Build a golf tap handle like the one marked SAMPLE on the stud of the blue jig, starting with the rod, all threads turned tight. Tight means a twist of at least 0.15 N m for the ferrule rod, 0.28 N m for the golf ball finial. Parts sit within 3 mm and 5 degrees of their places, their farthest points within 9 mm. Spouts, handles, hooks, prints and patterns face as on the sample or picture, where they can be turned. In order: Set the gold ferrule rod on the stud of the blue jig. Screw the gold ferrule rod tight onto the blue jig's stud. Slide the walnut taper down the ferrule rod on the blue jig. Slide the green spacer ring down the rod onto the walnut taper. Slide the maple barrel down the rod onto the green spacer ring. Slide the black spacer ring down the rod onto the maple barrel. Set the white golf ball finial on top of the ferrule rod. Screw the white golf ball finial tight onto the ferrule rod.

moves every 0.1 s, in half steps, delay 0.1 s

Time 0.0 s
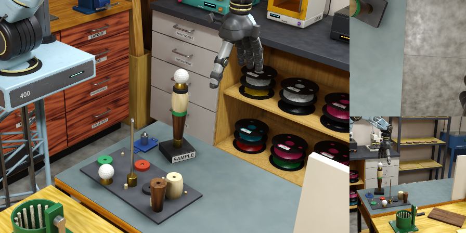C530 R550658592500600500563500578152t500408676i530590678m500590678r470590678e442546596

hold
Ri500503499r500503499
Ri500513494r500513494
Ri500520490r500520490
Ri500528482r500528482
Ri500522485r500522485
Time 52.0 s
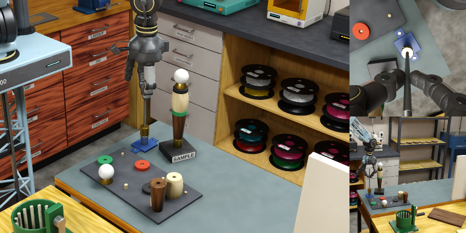C530 R487677592500600500478500598002t500486676i530604672m500511678r470605671e396537610

R500498500500582500500
R500498500500582500500i500495502r500499500
R500498500500582500500i500498501
R500498500500582500500
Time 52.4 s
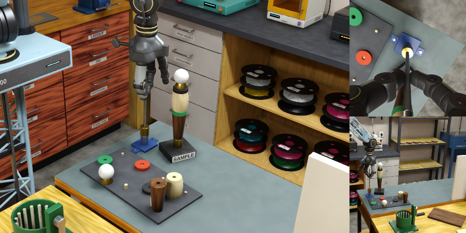C530 R487677592500600500535500593002t500486676i530599675m500511678r470599675e398537614

R500498500500582500500i500497501r500498501
R500498500500582500500i500498501r500497501
R500498500500566500500
R500498500500534500500i500499500r500497501
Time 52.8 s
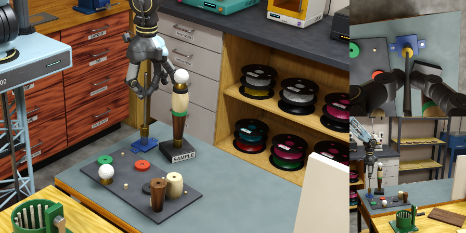C530 R487677592500600500581500559002t500486676i530596676m500511678r470598675e399536618

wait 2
R500498500500500500500t500511496m500484493
Rt500504499m500494498
Rt500499500m500501500
hold
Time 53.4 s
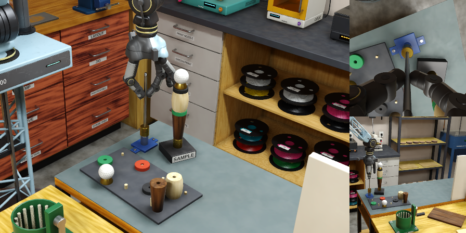C530 R487677592500600500589499545003t500485676i530595676m500512678r470595676e399536619

Rt500499499
R500500500500498500500m500500499
R499500502500482500500t500497499m500503499
R499500502500460500500t500493500i500510495m500508500r500510495
R498500499500438500500t500492500i500520489r500517491
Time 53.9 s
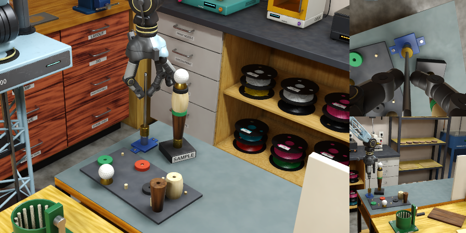C530 R487676592500600500585499552009t500482676i530595676m500514678r470595676e399536618

R499500498500424500500t500496500i500520488m500505500r500517490
R500500500500418500500t500499500i500518488r500516489
R500500500500418500500t500501500i500512491r500514490
R500500500500418500500i500509493r500511492
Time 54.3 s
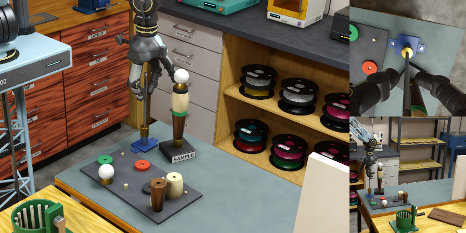C530 R487676592500600500547500588020t500477676i530618663m500520678r470615664e398536615

R498500499500418500500
R500500500500418500500r500502498
R500500500500418500500r500501499
R500498500500418500500r500503497
